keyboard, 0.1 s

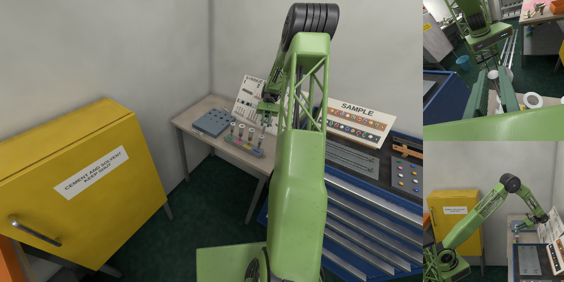R 265 528 654, -28 26 -92, -96 0 29, 18. Base. Head -5 44. Camera 741, 0 69 72, 100 0 0

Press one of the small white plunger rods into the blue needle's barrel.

> x18
